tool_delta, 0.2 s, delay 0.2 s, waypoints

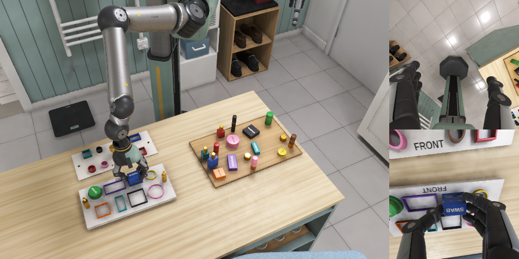R -217 1062 725, 10 99 -7, 92 -7 39, 40, tips 0 -28 145, 23 25 146, 0 29 147, -23 23 146. L 441 807 1397, 0 100 0, -23 0 -97, 126, tips 0 76 145, 23 -74 147, 0 -74 147, -23 -74 147. Base. Camera 1122, 0 75 66, 100 0 0

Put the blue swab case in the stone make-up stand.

R500498504500500500485t500505499i500499499m500493499r500500500 L500500500500500500500 B500500501
